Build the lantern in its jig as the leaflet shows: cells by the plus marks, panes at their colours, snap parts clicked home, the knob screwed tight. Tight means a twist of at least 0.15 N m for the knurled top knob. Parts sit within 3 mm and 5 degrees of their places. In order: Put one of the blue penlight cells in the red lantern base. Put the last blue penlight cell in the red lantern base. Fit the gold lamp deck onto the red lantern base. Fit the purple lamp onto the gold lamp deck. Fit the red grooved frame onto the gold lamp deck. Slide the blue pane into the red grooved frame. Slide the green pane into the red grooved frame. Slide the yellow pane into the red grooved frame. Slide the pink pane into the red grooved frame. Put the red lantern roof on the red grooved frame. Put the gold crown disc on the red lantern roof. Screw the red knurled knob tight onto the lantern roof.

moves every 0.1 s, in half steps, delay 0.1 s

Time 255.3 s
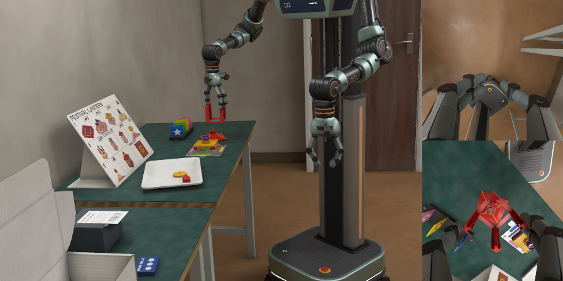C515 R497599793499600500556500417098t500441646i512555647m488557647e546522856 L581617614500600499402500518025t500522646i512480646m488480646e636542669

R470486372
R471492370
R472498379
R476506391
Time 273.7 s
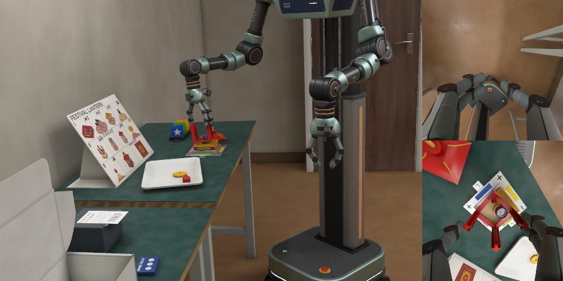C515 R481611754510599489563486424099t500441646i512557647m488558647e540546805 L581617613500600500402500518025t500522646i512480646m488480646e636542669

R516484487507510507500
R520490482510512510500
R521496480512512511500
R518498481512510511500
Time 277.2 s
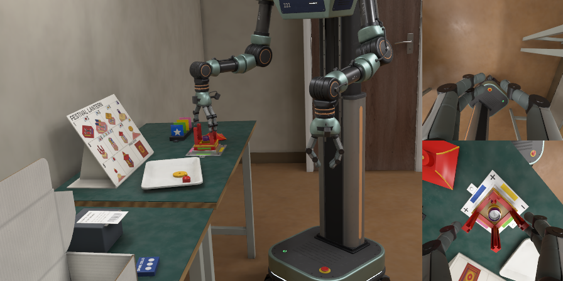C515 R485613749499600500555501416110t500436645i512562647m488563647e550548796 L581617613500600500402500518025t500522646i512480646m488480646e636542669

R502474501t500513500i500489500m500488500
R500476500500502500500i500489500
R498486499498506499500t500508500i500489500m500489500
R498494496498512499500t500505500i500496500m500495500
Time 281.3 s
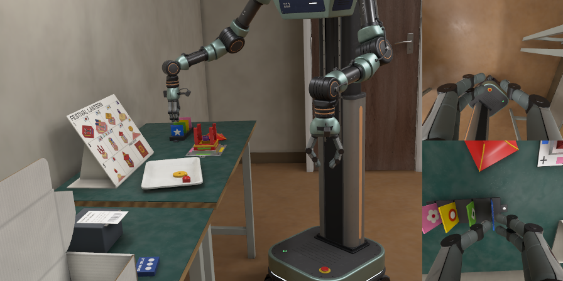C515 R451615804501600499479500402009t500487644i512513646m488513646e523531828 L581617613500600499402500518025t500522646i512480646m488480646e636542669

hold
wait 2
R503516499501498503500
R503536499t500504500i500496500m500495500
R503542499502500501500t500505500i500495500m500494500
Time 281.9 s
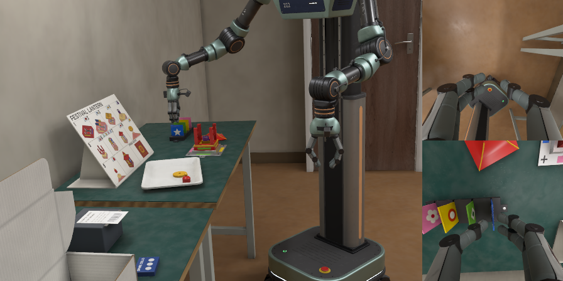C515 R451616804500600500480500402015t500483645i512516647m488516647e523532827 L581617613500600499402500518025t500522646i512480646m488480646e636542669

R501536498502500501500t500505500i500495500
R501518498t500505500i500495500m500494500
Rt500505500i500495500m500494500
R503498502t500505500i500495500m500494500
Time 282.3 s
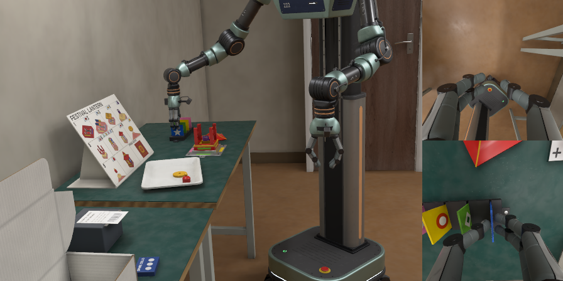C515 R451624804500600500480500402005t500489646i512511647m488510647e522534822 L581617613500600499402500518025t500522646i512480646m488480646e636542669

Rt500501500i500497500m500498499
Rt500506497i500496498m500495497
Rt500512494i500492496m500490495
Rt500516491i500489494m500487494
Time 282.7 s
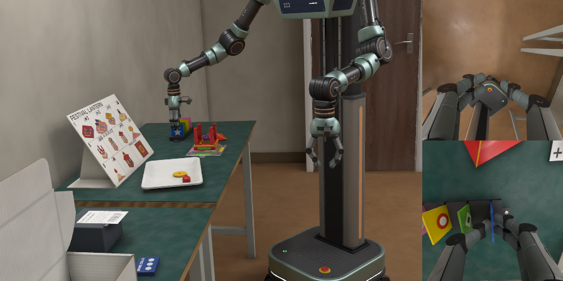C515 R451624804499600500480500402000t500490646i512508647m488507647e523534822 L581617613500600499402500518025t500522646i512480646m488480646e636542669

hold
R502494501t500516492i500489495m500487494
R502478501t500515493
R503462499
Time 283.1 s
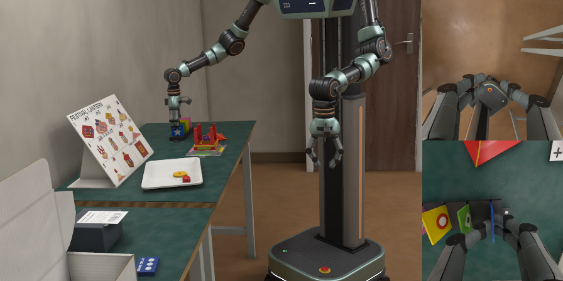C515 R451624804499600500480500402000t500492645i512507646m488507647e523534823 L581617613500600499402500518025t500522646i512480646m488480646e636542669

R508456491
R519454479
R539448454497500501500
R555446431496500499500
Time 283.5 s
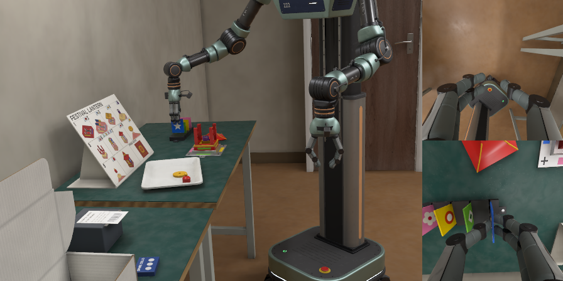C515 R453615802499600500480500402000t500492645i512507646m488507647e525533828 L581617613500600499402500518025t500522646i512480646m488480646e636542669

R567444417496500499500
R573444409496502499500
R574446408
R575446406496500499500
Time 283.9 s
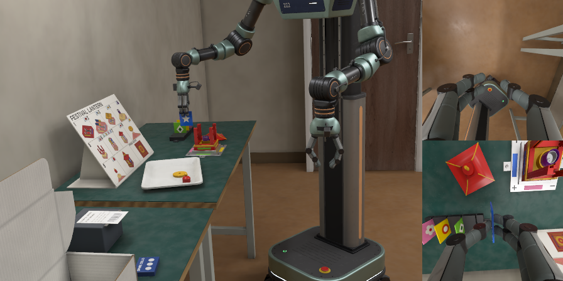C515 R466604785499600498480497402000t500492645i512507646m488507647e532536830 L581617613500600499402500518025t500522646i512480646m488480646e636542669

R574450408496500499500
R569456414496500499500
R556466429
R544478443498500499500
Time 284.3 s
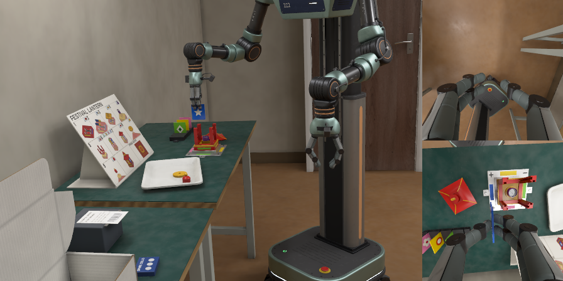C515 R481594765498600495479495402000t500492645i512507646m488507647e542543820 L581617613500600499402500518025t500522646i512480646m488480646e636542669

R528498466
R515512486498500499500
R505518496
R502514501
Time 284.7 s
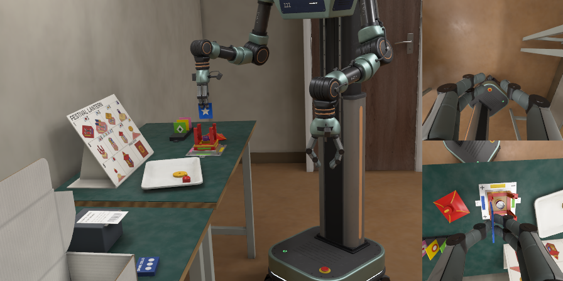C515 R487592756499600494479494402000t500492645i512507646m488507647e548547810 L581617613500600500402500518025t500522646i512480646m488480646e636542669

hold
R502502501
R502500501
hold
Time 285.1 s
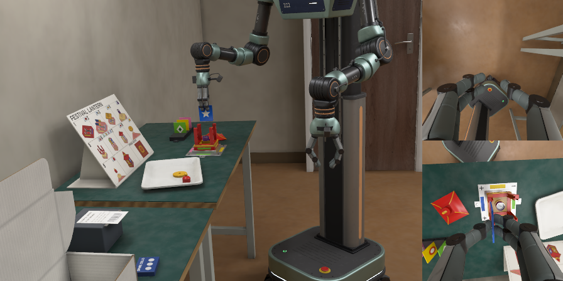C515 R487594756499600494479494402000t500492645i512507646m488507647e549547810 L581617613500600499402500518025t500522646i512480646m488480646e636542669

hold
R501500503
R502506504499498502500
R503510502
R503510502499498502500
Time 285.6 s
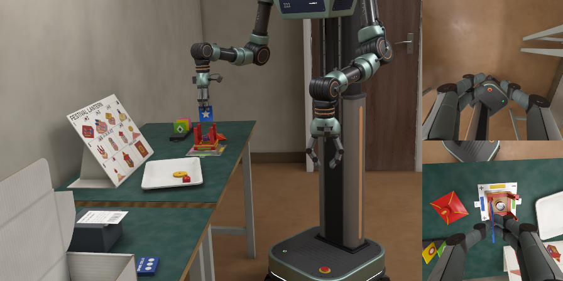C515 R487595756499600494480493402000t500492645i512507646m488507647e549547810 L581617613500600500402500518025t500522646i512480646m488480646e636542669

R502508501
R502510501
R502510501
R501508503
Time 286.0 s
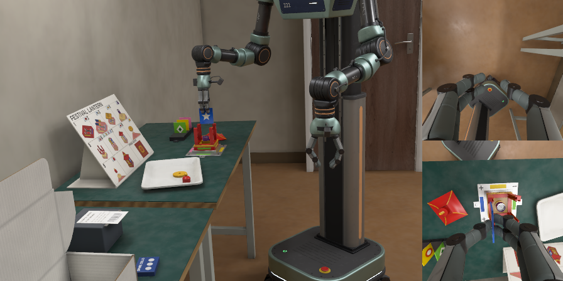C515 R488597756498600493481493402000t500492645i512507646m488507647e550547810 L581617613500600500402500518025t500522646i512480646m488480646e636542669

hold
R502500501
hold
hold
R502516501
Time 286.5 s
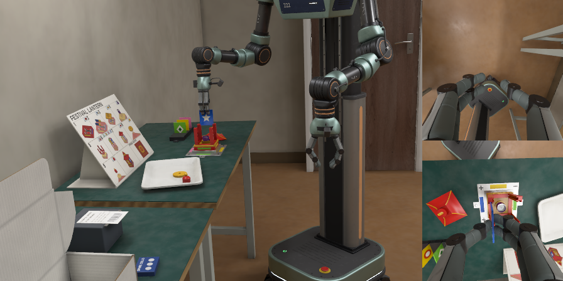C515 R488599756498600493481493402000t500492645i512507646m488507647e550547810 L581617613500600500402500518025t500522646i512480646m488480646e636542669

R502534501
R502550501
R502556501
R502552501
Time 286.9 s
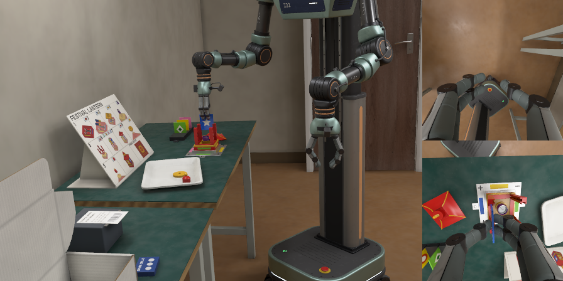C515 R488605756498600493481493402000t500492645i512507646m488507647e552548809 L581617613500600500402500518025t500522646i512480646m488480646e636542669

R502540501t500511494i500491496m500490496
R502522501t500504498i500497499m500497499
R502506501t500499500i500501500m500501500
Rt500498500i500502500m500502500
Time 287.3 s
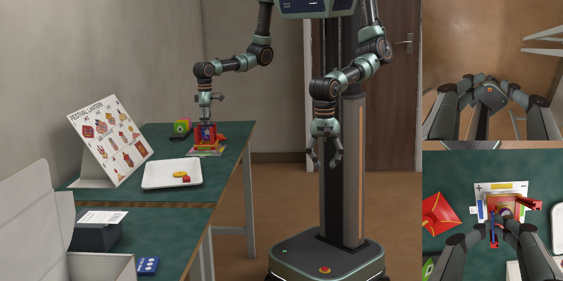C515 R488614756498600493481493402000t500492645i512507646m488507647e552548807 L581617613500600500402500518025t500522646i512480646m488480646e636542669

Rt500497500i500503500m500503500
Rt500496500i500504500m500504500
Rt500494500i500506500m500507500
hold
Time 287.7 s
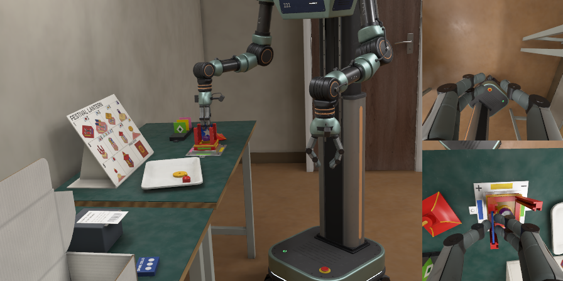C515 R488615756498600493481493402005t500488645i512510646m488510647e552548807 L581617613500600500402500518025t500522646i512480646m488480646e636542669

hold
hold
hold
hold
R501480503
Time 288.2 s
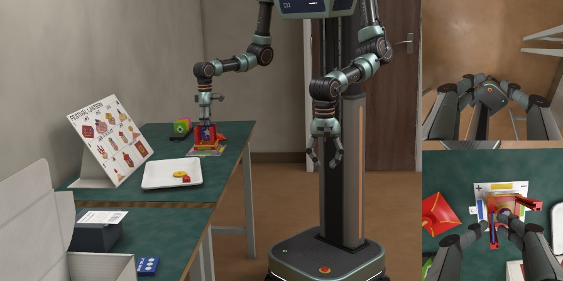C515 R488615756498600493481493402015t500484645i512515646m488516647e552548807 L581617613500600500402500518025t500522646i512480646m488480646e636542669

R501464503
R499458504
R496462512i500501500
R483472535503500499500
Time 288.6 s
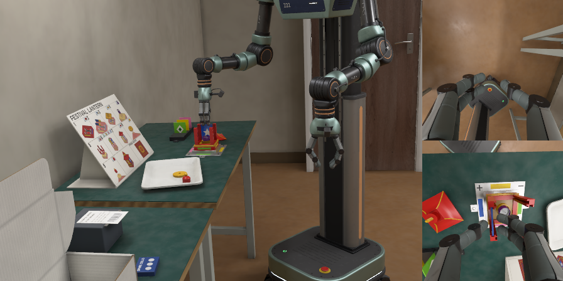C515 R488609756498600493481493402015t500484645i512515646m488516647e552548809 L581617613500600500402500518025t500522646i512480646m488480646e636542669

R470486557
R454498580503500499500
R444504598
R442508605503500499500
